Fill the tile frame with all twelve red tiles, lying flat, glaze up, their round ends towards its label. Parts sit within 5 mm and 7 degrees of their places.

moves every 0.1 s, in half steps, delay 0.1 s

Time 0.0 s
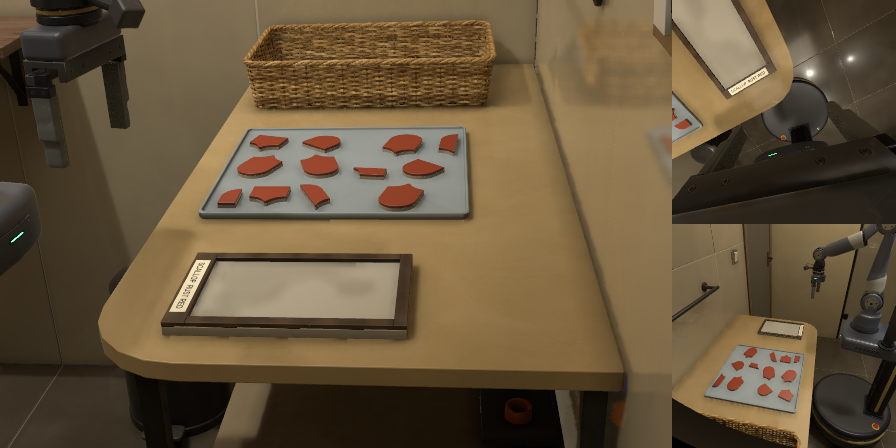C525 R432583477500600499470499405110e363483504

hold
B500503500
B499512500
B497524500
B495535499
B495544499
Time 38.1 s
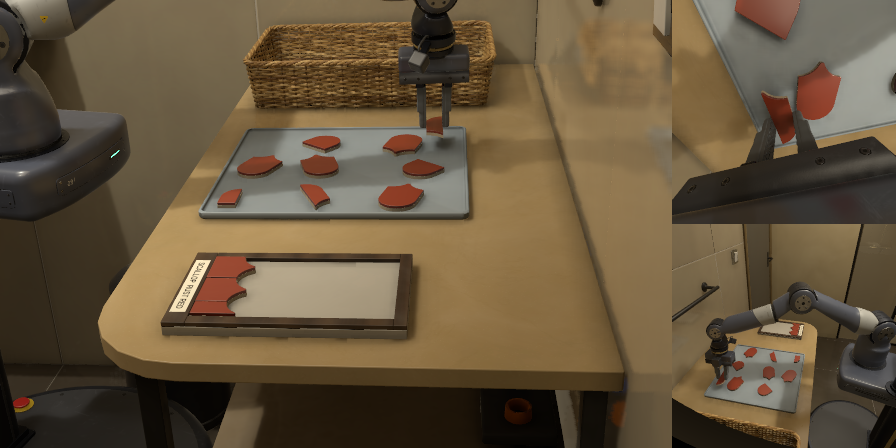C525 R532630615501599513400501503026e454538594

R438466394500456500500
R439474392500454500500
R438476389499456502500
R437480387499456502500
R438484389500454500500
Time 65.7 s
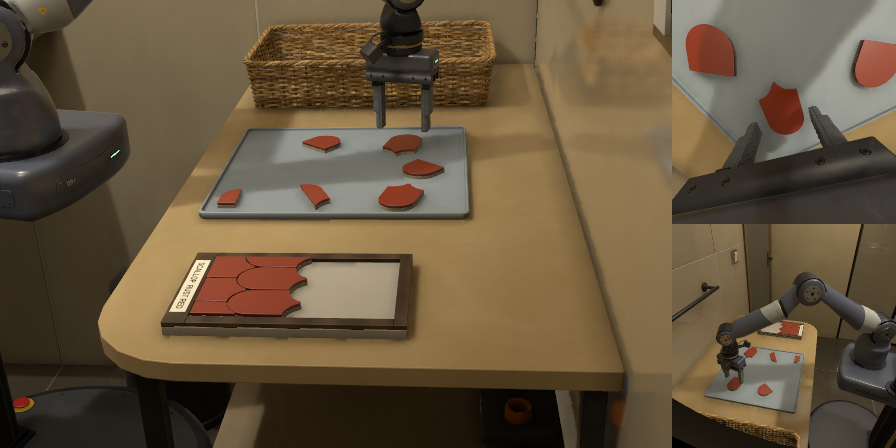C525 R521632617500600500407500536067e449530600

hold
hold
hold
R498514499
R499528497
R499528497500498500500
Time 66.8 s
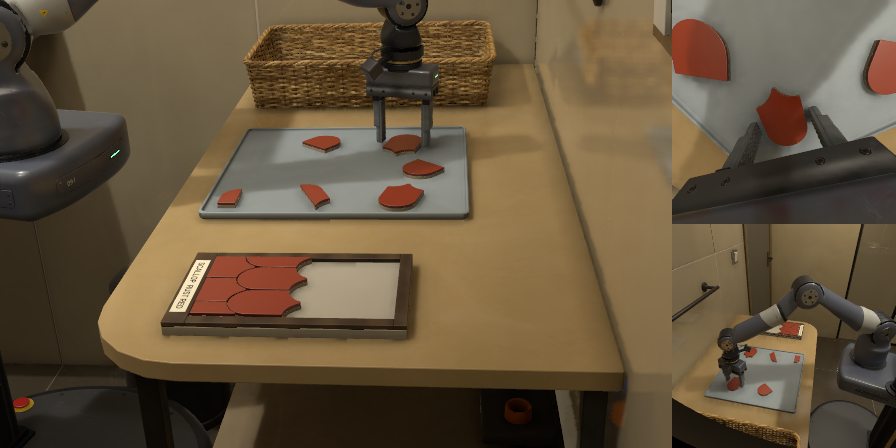C525 R521638617500600500406500535067e450533600

R498498499
hold
R498498499500500500478
hold
hold
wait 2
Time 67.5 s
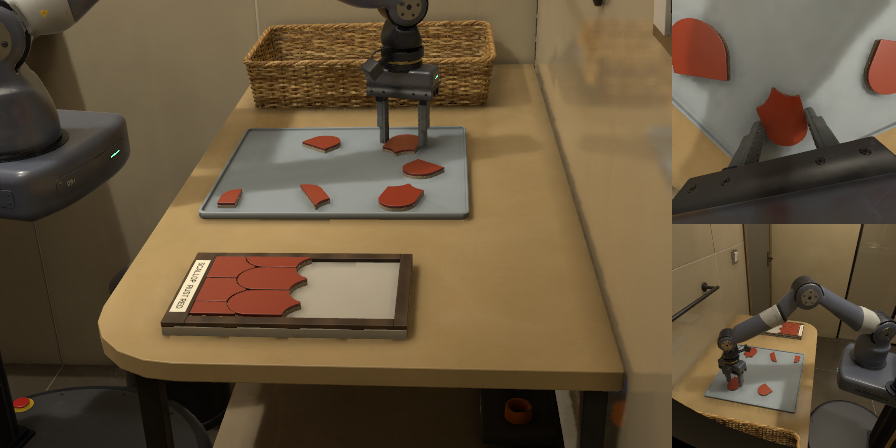C525 R521638617500600500406500535055e450534600

hold
R498494499
R497486497
R494468484501494498500
R489452465501484498500
R481446435500470500500
R474450405500458500500
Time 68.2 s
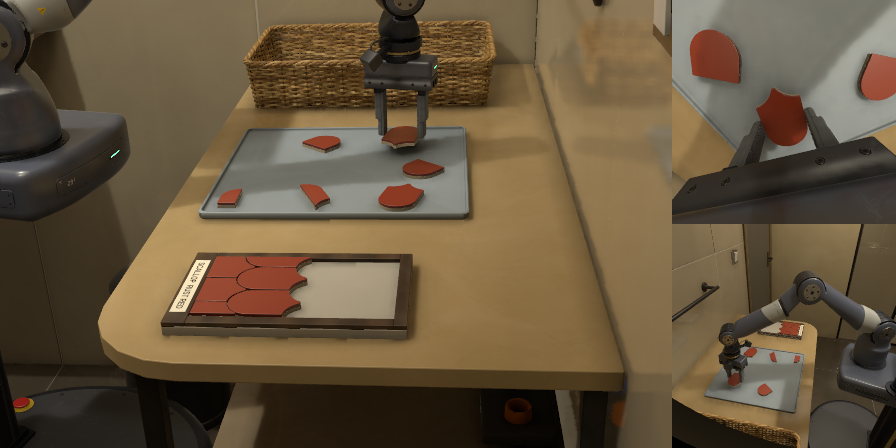C525 R520632613501600500405501530055e448528597

R469458388500450500500
R466466380500444500500
R467474378500442500500
R467478376498442499500
R466484375498442499500
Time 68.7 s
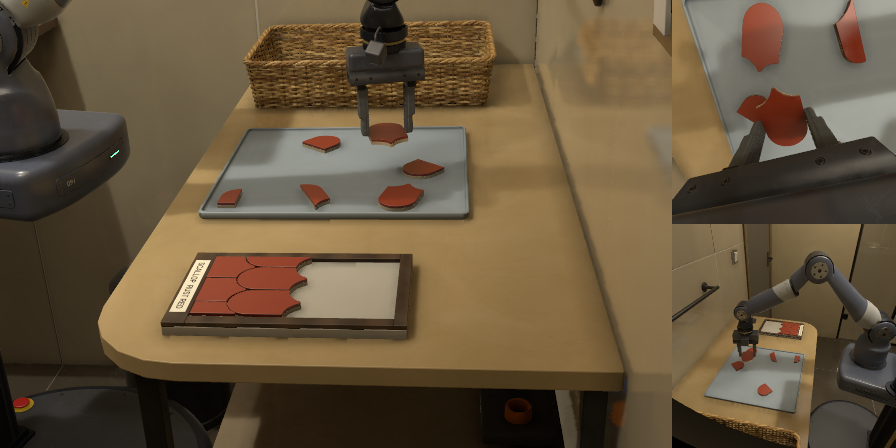C525 R512622583501600501402501482055e441515582

R466486375500442500500
R466492374500442500500
R466496374498442499500
R466502375498442499500
R467506378498442499500
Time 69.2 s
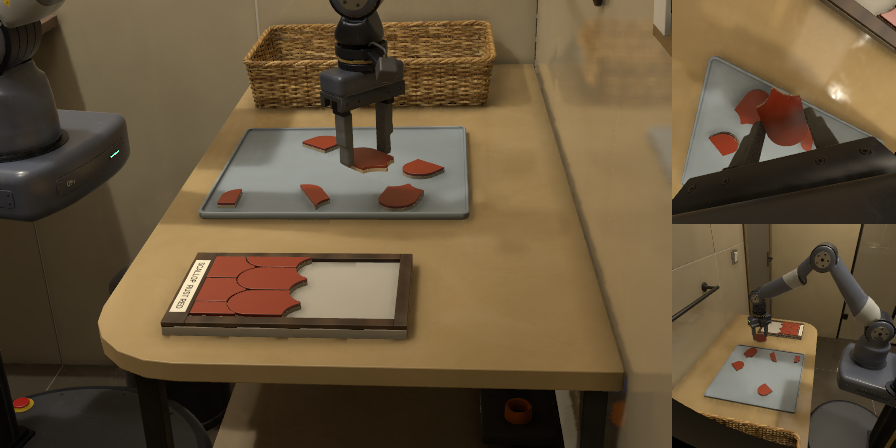C525 R503619549500600500425501434055e435511565

R467510376500442500500
R467516376500442500500
R470526384498444499500
R472534396498450499500
R479536423498462499500
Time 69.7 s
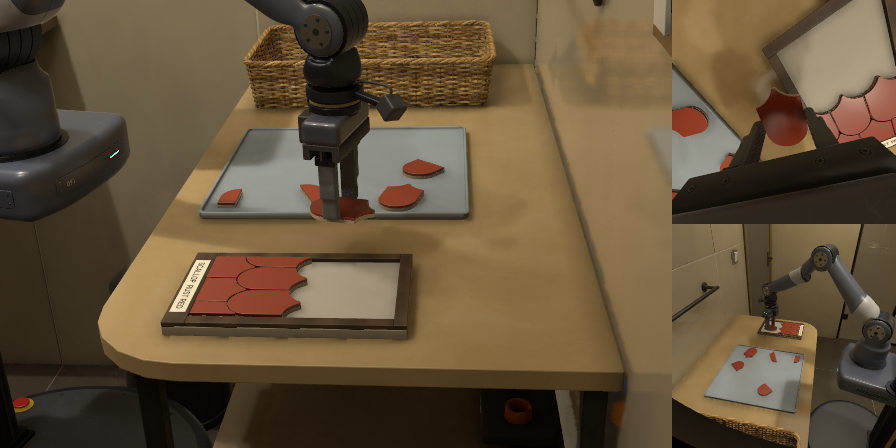C525 R494624515500600501470501405055e433515547

R487534450498476499500
R494524480498488499500
R496512494
hold
hold
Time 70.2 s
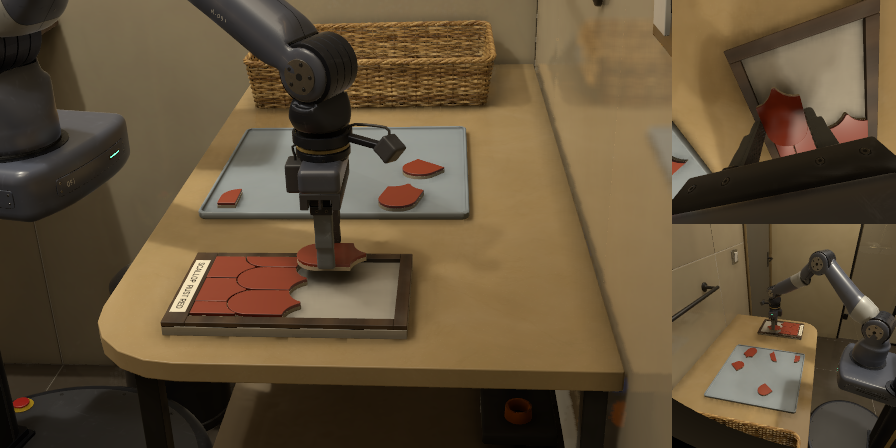C525 R491632503500600500490500400055e434521540

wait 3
R499498502
hold
R499498502
hold
hold
R498502499
R498506499499500502500
R498510499
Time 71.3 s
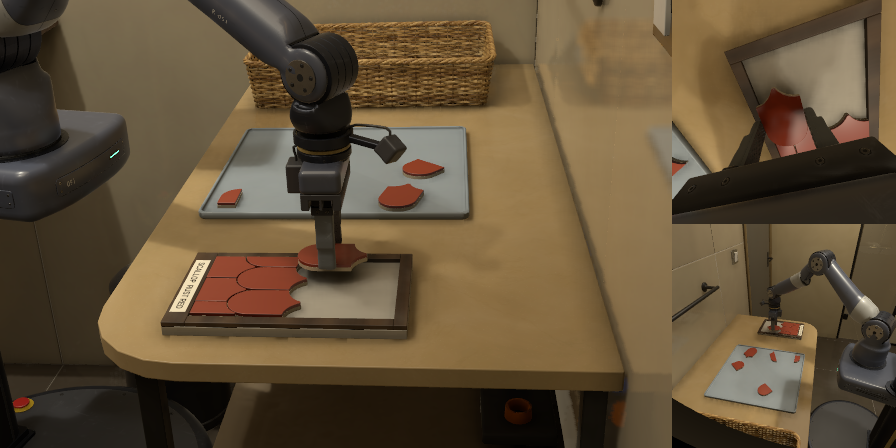C525 R491632503500600500490500400055e434522540

R500512500
R497512501
R497510501
R497506501
R497504501
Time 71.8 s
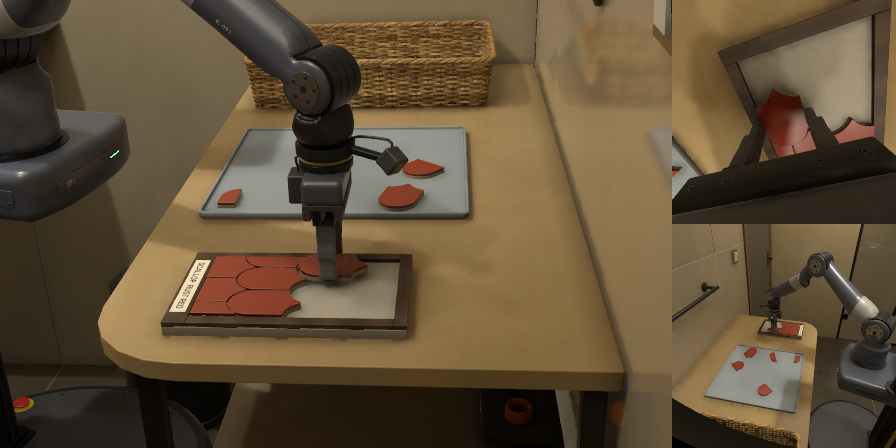C525 R491636503499600500490499400055e435524539

hold
hold
hold
R499498502498500499510
R499498502498500499507
hold
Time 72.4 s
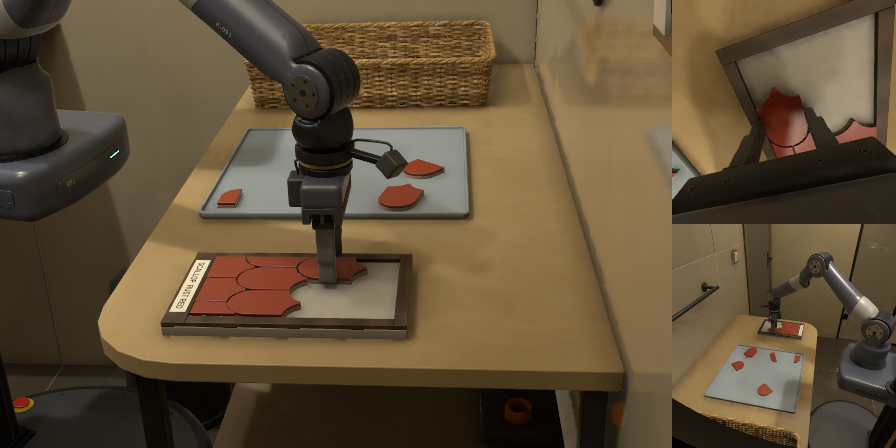C525 R491637503499600499490499400057e436524539

R498498499
hold
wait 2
R497492501
R498484504500502500500
R496468518500508500500
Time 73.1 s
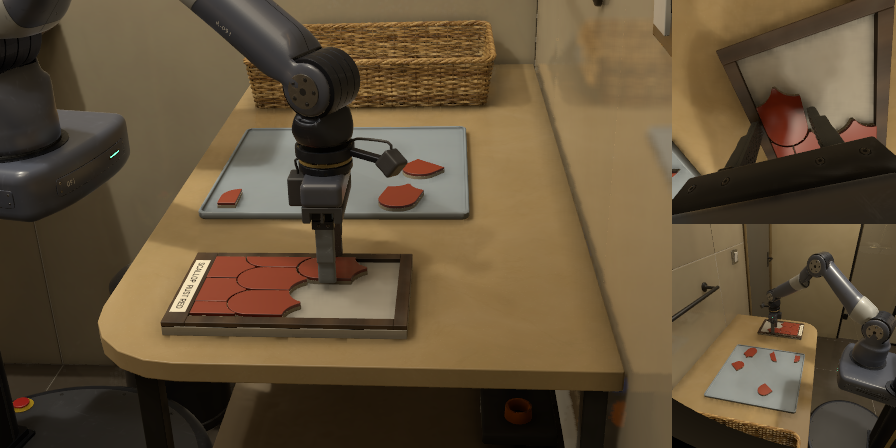C525 R491636503499600499490499400062e435523540

R494454539502520501494
R490450572502538501500
R490454603500552500488
R488466621500562500500
R485480627502566501495
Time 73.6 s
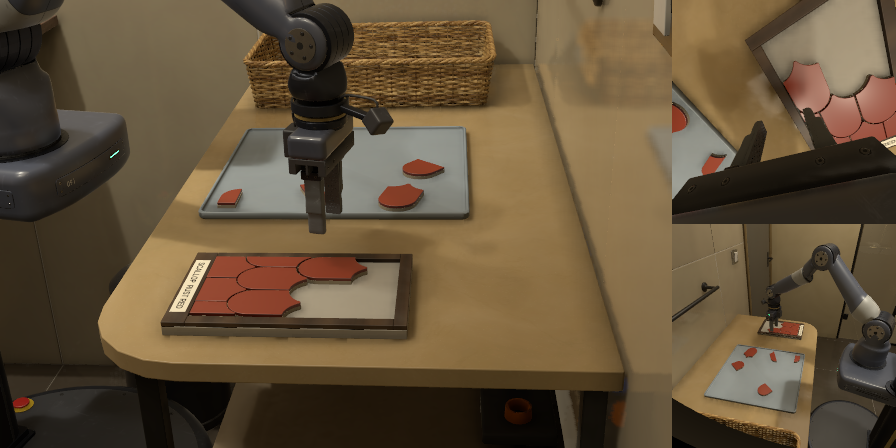C525 R490625519499600499464499407050e431512549

R485492631502570501500
R485502631500570500494
R486518625500566500500
R486528614502562501500
R489534585502548501500
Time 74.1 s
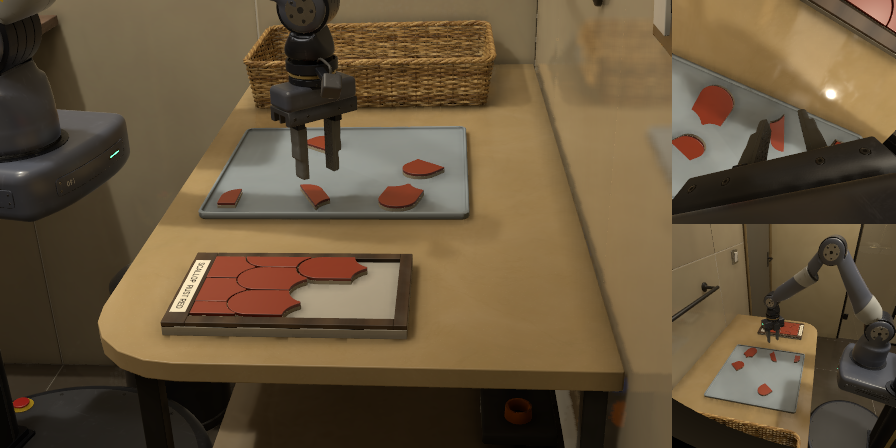C525 R487624554500600499416499446039e429504567

R494536554501530498500
R498528525501514498500
R498514505
hold
hold
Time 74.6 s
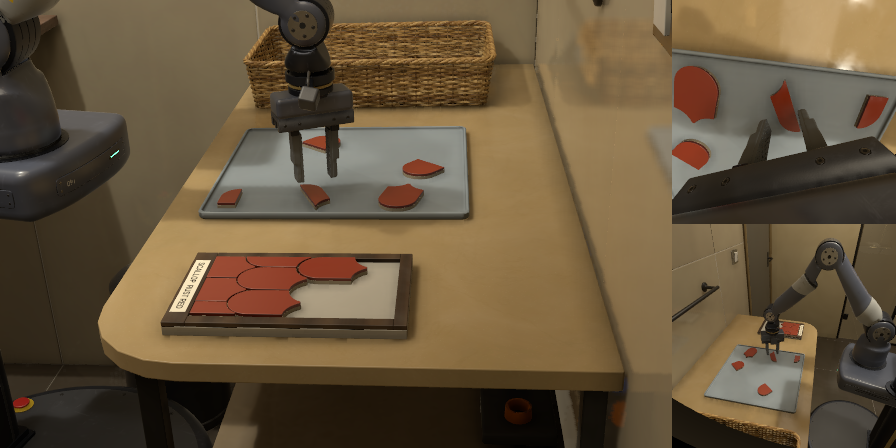C525 R486632568500600500405500469039e432507573

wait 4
R499500497
hold
hold
hold
R495512498
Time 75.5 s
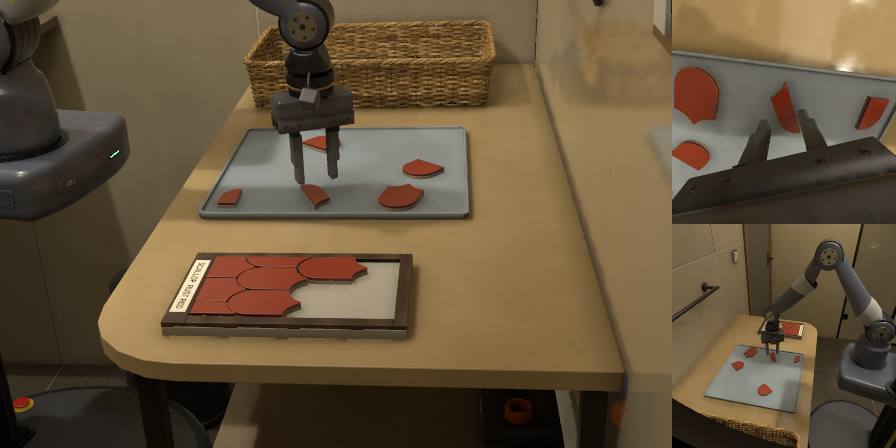C525 R486632567500600500405500469039e432507573

R493524495
R495524496
R498518499
R498510499
R498504499
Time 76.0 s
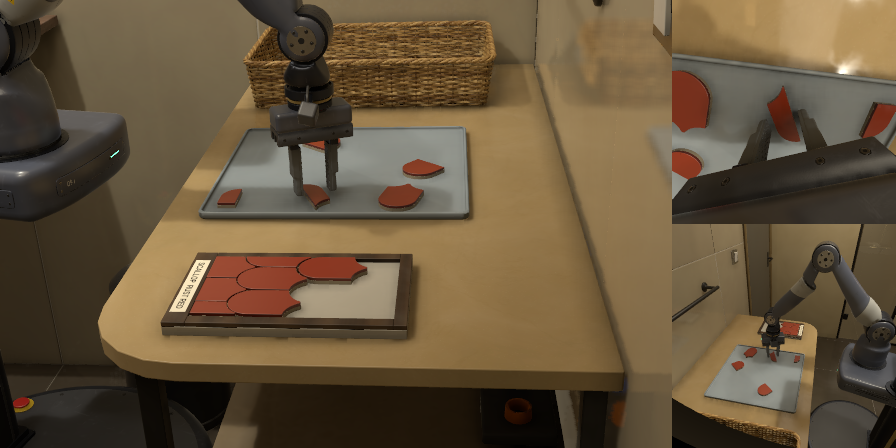C525 R485637567500600500405500469039e435509573

hold
hold
hold
R498498499500500500477
hold
hold
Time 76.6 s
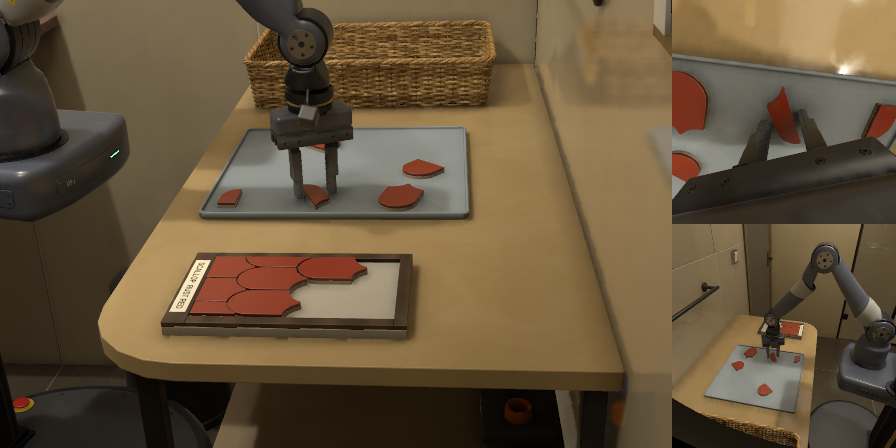C525 R485638567500600500405500469035e435510572

hold
hold
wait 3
R498494499
R499486497
R500468485500494500500
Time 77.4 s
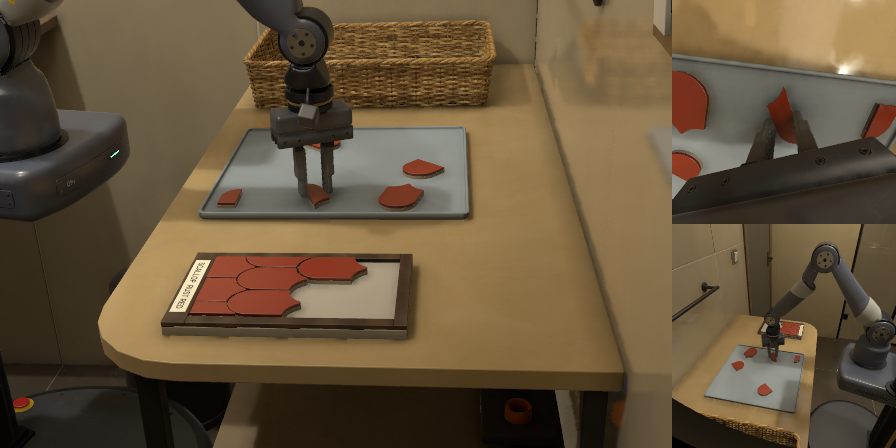C525 R485637567500600500405500469026e435510573

R499452467500486500500
R501446435500476500500
R503448405500466500500
R505454386500458500500
R504464377500454500500
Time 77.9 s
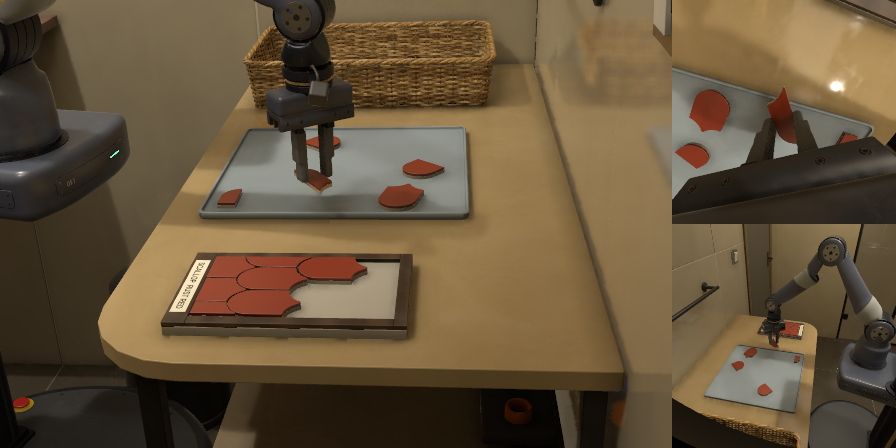C525 R486625550500600500414500449026e429505566

R504476373498452499500
R505484371499450497500
R504492373499450497500
R504498373498452499500
R505506371500452500500
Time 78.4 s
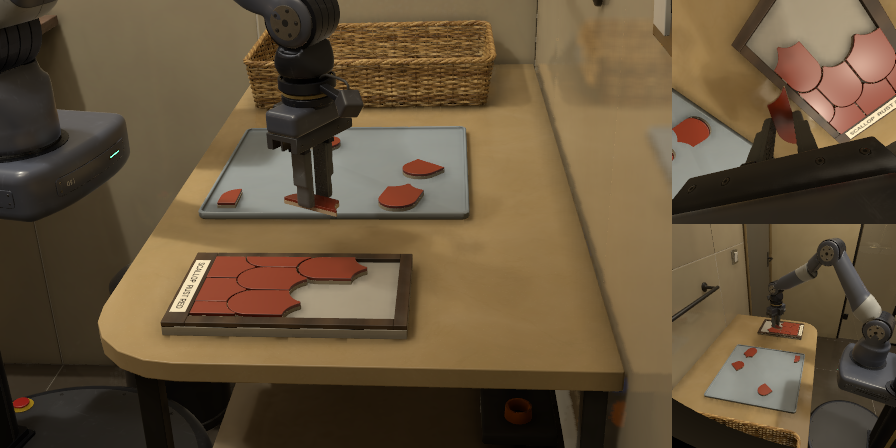C525 R487620515500600500445500416026e427509550

R504514373500450500500
R505524380498454499500
R505534391498458499500
R503540420498468499500
R502538451498480499500
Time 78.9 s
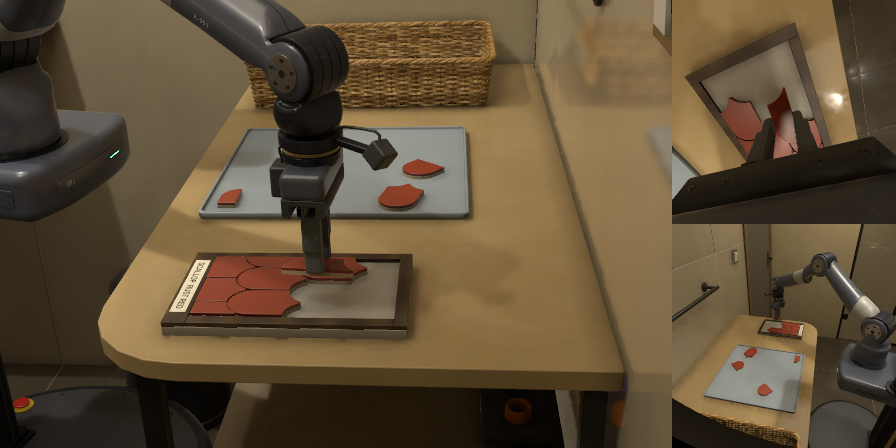C525 R489627482499600501484501401026e431525531

R501524478
R500512496
R499504502
hold
hold
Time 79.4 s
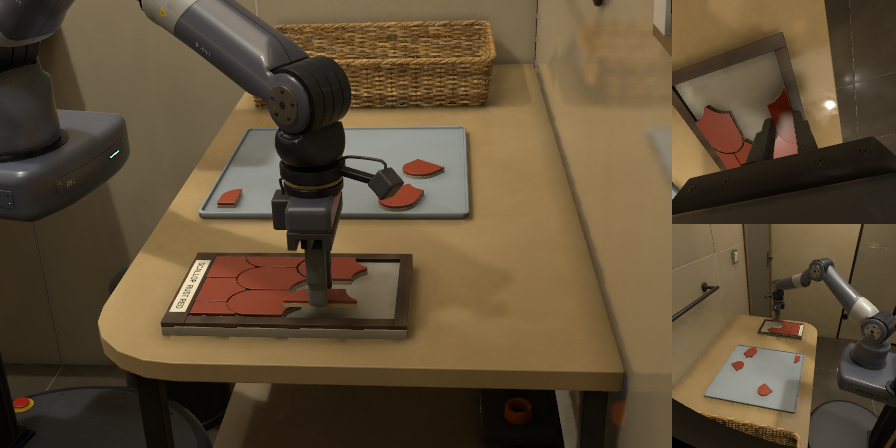C525 R489632478499600500490500401026e432532527

hold
hold
hold
R498498504
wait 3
R499502502498498499500
R499508502497498501500
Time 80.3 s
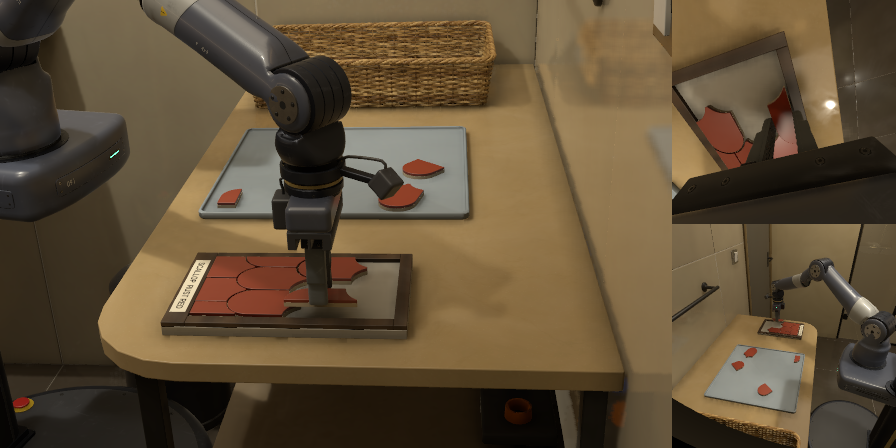C525 R489632478500600500490500401026e432532527

R500512500
R500514500
R497512501
R497508501
R497506501
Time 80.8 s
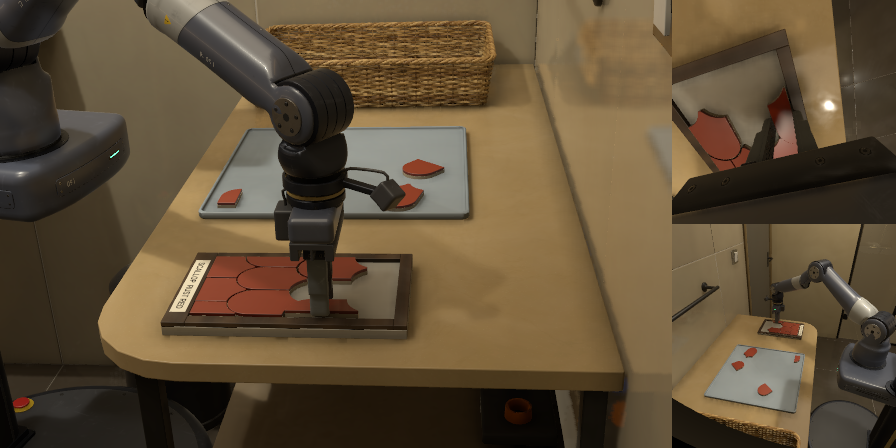C525 R489636478499600499491499400026e433534527

R496504498
hold
hold
hold
R497498501500500500510
R497498501500500500507
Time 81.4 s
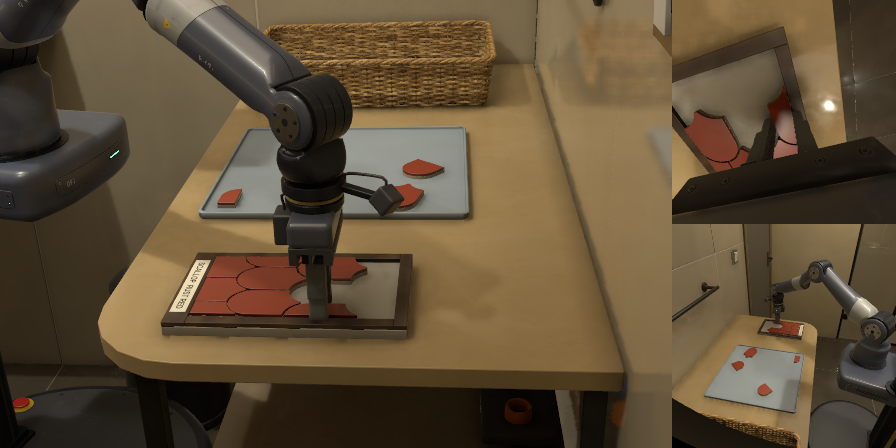C525 R489637478499600499491499400026e433534527

hold
hold
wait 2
R499494502
R500486504
R504468515500494500500
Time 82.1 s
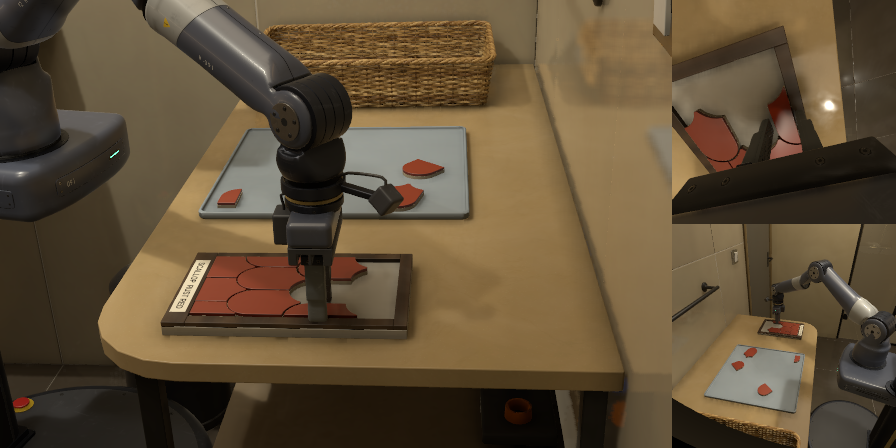C525 R488636478499600499491499400033e433534527

R508452532500486500509
R518446563500472500500
R527448591500460500517
R535458609500452500500
R536468617501448498526
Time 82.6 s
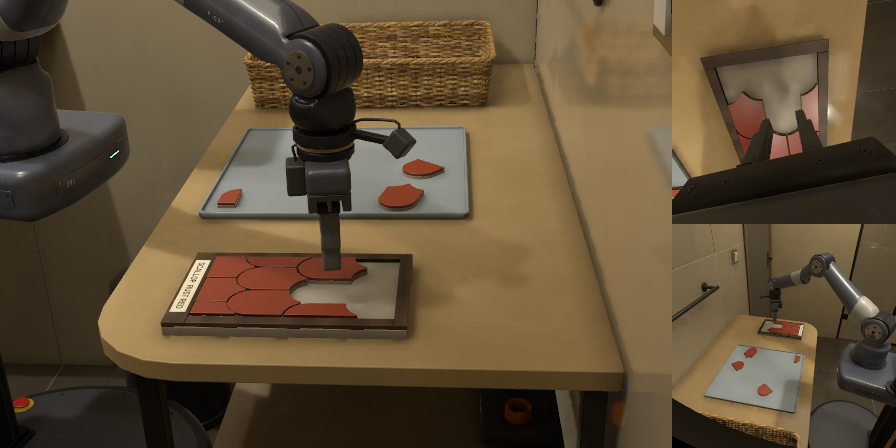C525 R493625491499600499511499401033e433524535

R536478621503446499500
R536484621502446501517
R538492622500446500500
R538500622501444498500
R538508622503446499500
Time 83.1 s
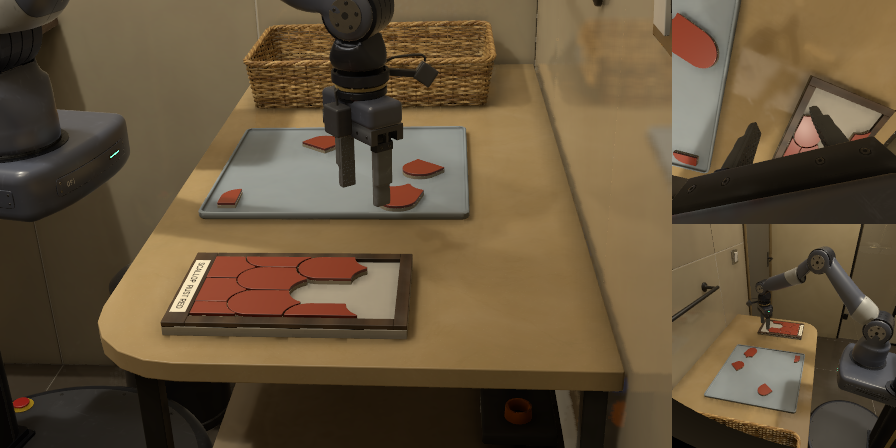C525 R504620524500600499558499418068e437517553

R539516620503446499500
R536526612500450500500
R532536602500454500500
R521540575503466499500
R513538545503480499500
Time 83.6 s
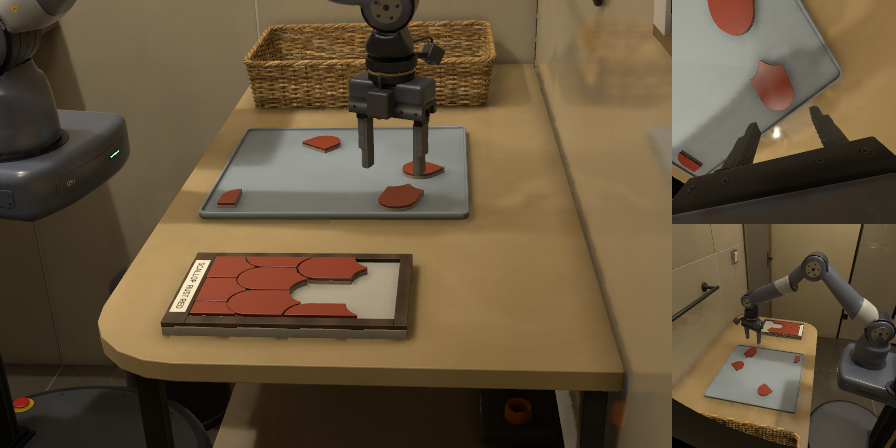C525 R514626555500600499590500456068e444520568

R504524519
R499512506500498500500
hold
hold
hold
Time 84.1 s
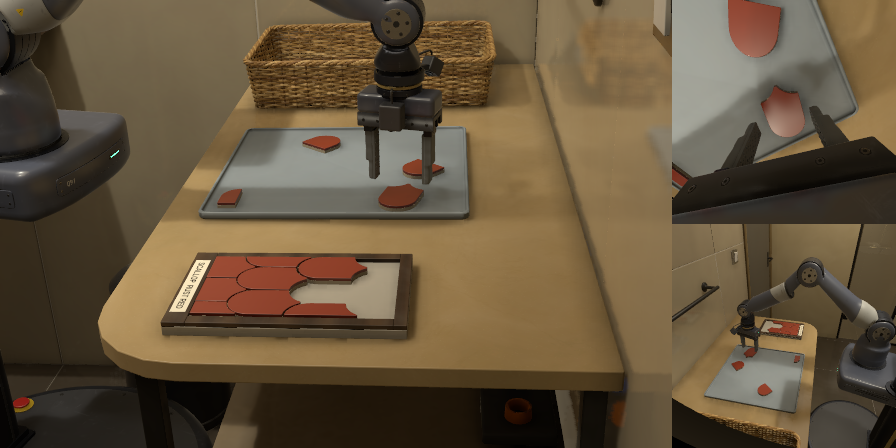C525 R516632562500600500594500465068e447524571

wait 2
R497500497
hold
R497498497
hold
R498498499
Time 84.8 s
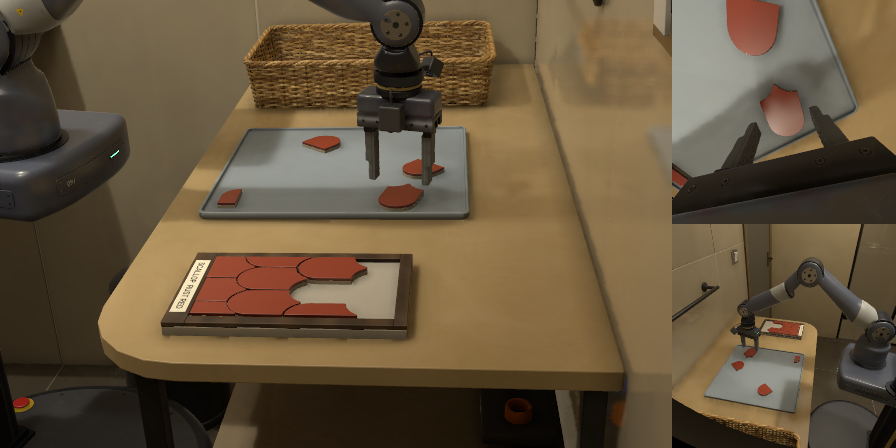C525 R516632561500600500593500464068e447524570

R498502499
R496514498498500499500
R497526497
R496526498
R496518498
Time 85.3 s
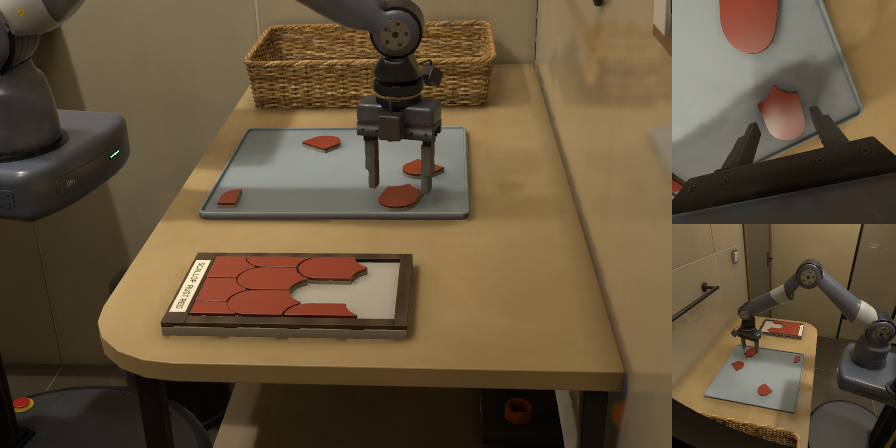C525 R516636561500600499593500465068e448526570

R498510499
R498504499
hold
hold
hold
R498500499500500500477
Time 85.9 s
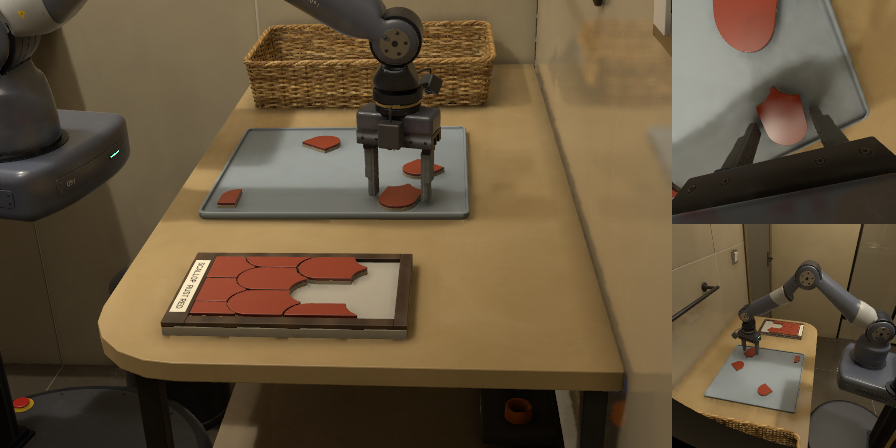C525 R516638561500600499593500464068e449527570

hold
hold
hold
hold
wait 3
R498492499
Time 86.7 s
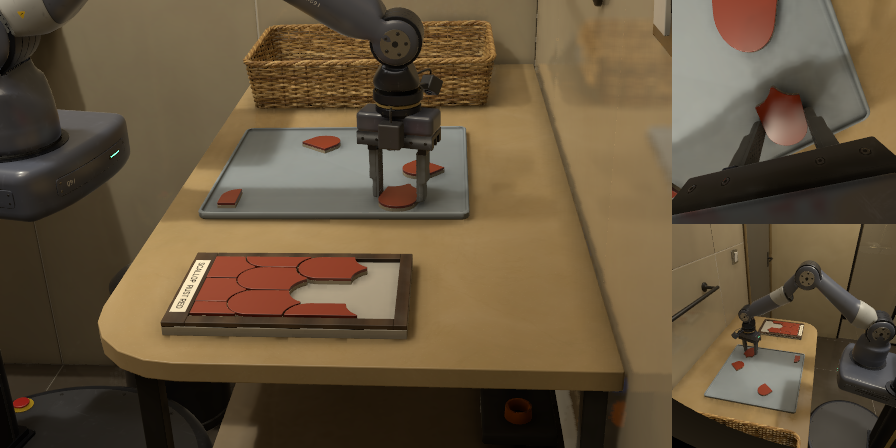C525 R516638561500600499593500464055e449527570

R497484497
R493466486500508500500
R486450468500518500500
R475444434500534500500
R463448405500548500500
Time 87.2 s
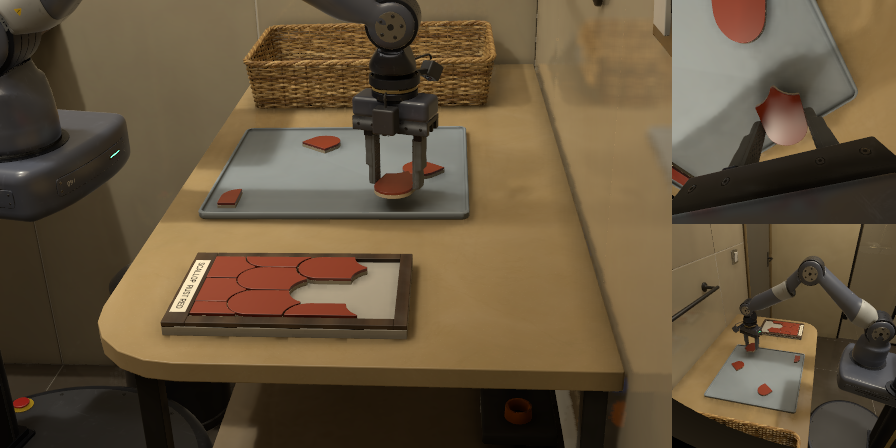C525 R514630556500600499590500456055e446523569

R455458388500556500500
R456470382500560500500
R456480378500564500500
R455488379500564500500
R453498379500564500500
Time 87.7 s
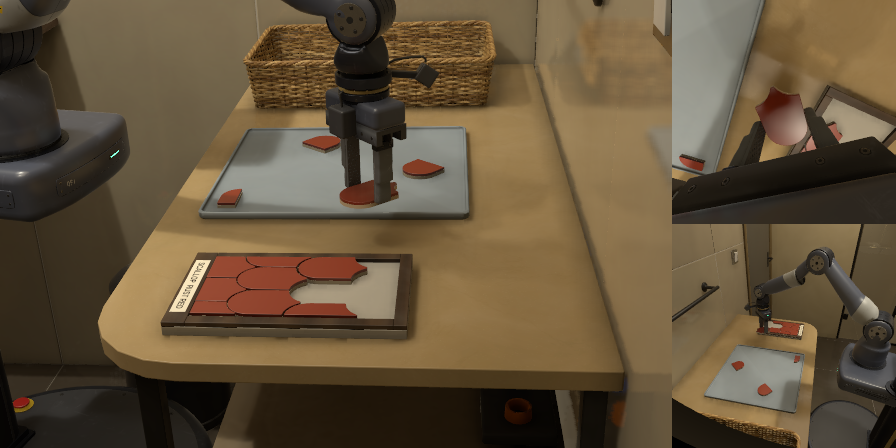C525 R503622524500600500552500415055e437517554

R453508379500564500500
R455520384500560500500
R460530393500554500500
R471536422500540500500
R480536452498526499500
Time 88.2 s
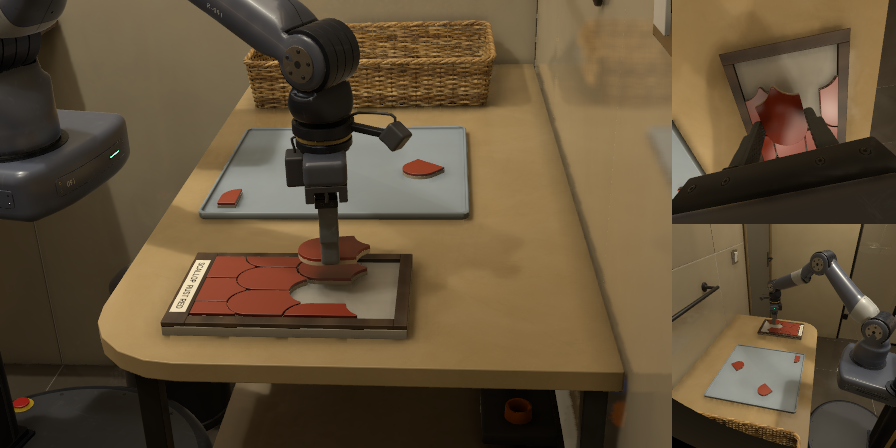C525 R491627493500600501498501400055e433522537

R490526478498512499500
R496512494
hold
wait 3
R499498502
R500498504
